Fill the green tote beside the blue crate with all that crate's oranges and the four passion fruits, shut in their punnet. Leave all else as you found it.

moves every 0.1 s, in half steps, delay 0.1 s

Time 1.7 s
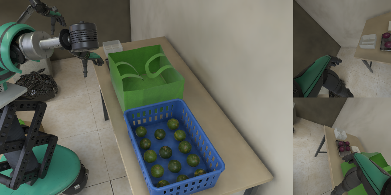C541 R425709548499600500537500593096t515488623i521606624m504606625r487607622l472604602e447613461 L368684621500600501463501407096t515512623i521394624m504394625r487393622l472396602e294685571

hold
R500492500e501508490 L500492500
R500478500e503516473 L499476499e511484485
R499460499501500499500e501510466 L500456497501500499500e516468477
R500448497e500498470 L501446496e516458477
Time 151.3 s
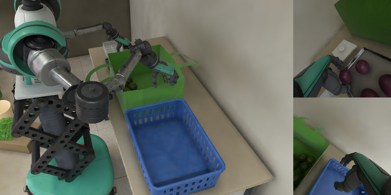C541 R519677478500600500595500530058t515510625i524583625m506583626r490541566l479539560e463626391 L465735628500600500400500495057t515489624i524418626m506417625r490459566l479460559e368679588

hold
Lt500497500i500502500m500503500
Lt500491500i500508500m500508500
Lt500488500i500512500m501512500
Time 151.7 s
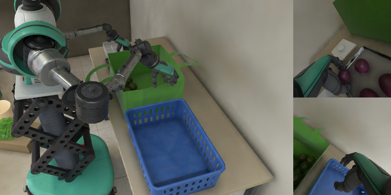C541 R519677478500600500595500530058t515510625i524583625m506583626r490541566l479539560e463626391 L466736628500600500400500495054t515488624i524419626m506419625r490459566l479460559e369679588

Lt500498500i500501500m500501500
Lt500495499i500501499m500502499r500500499l500500499
Lt501490498i499502499m500503498r500500497l500500497
L500496500500502500500t501489498i499505499m500505498
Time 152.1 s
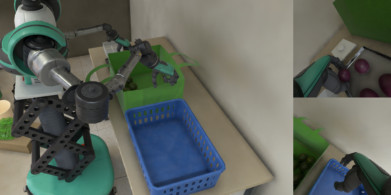C541 R519677478500600500595500530058t515510625i524583625m506583626r490541566l479539560e463626391 L465736628500600500400500495042t515481624i524424625m506424625r490459565l479460558e369679588

L499480501500504500500t501490499i499506500m500506499r500500497
L495460506501506501500t500490499i500506499m500506499r500500497l500500498
L482444516500512503500i500506499m500506499l501499498
L470438530499518504500t500489498i500506499m500506499r500500497l501499498e487476529
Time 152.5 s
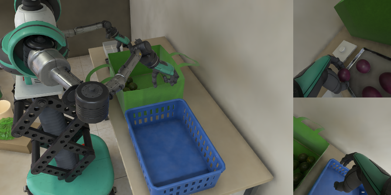C541 R519677478500600500595500530058t515510625i524583625m506583626r490541566l479539560e463626391 L464729629499600501400499500040t515481624i524426625m506425625r491460561l479460555e367677591

L454442547500524506500r499500497l500499498
L440454562500530506500
L432476571502534507500r500499497l500500498
L430496574500534508500
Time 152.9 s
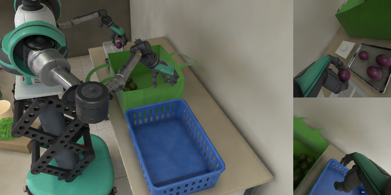C541 R519677478500600500595500530058t515510625i524583625m506583626r490541566l479539560e463626391 L452719641495600502402495521040t515480624i524426625m506425625r490459558l479459553e364669599

L434514567499530507500t501489498l500499498
L442528558500526506500
L457540542502520504500r499499499
L470542527502514504500t501491499i499504500m500504500
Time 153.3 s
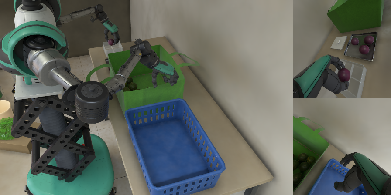C541 R519677478500600500595500530058t515510625i524583625m506583626r490541566l479539560e463626391 L440724653492600503408491538040t515480624i524426625m506425625r491459556l478458551e366665603

L482540514500510503500t500497500i500501500m500501500r500499500
L492532506501506501500t500501500i500499500m500499500r501501501
L499518501t500501500
Lt500502500i500498500m500498500
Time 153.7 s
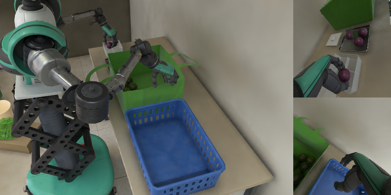C541 R519677478500600500595500530058t515510625i524583625m506583626r490541566l479539560e463626391 L437732656491599504411490544042t515482624i524425625m506424625r491458557l478458551e370665604

Lt500503500i500497500m500497500
Lt500504500i500496500m500496500r499500503l500500502
Lr499500504l501502505
Lt500502500i500498500r499501503l500501503
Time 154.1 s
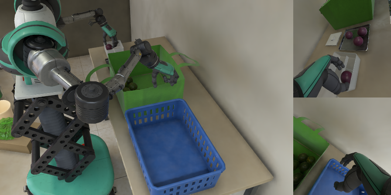C541 R519677478500600500595500530058t515510625i524583625m506583626r490541566l479539560e463626391 L437732656491599505411489544049t515485624i524421625m506421625r490459559l478459553e371665604

Lr500499504l501502505
Lr500500504l500501504
hold
hold
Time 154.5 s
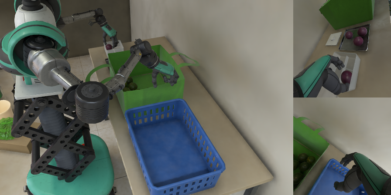C541 R519677478500600500595500530058t515510625i524583625m506583626r490541566l479539560e463626391 L437732656491599505411489544051t515486624i524420625m506420625r490459564l478461558e371665604

Lr500501501
hold
hold
hold
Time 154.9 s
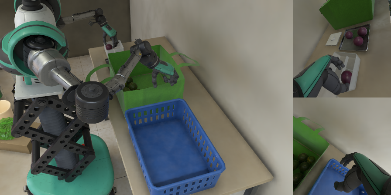C541 R519677478500600500595500530058t515510625i524583625m506583626r490541566l479539560e463626391 L437732656491599505411489544051t515486624i524420625m506420625r490460565l478461559e371665604

L500478500500496500500
L500454497500490497500
L502434489500480497500r500500501
L507428477500472497500t500503500i500497500m500497500l501500501
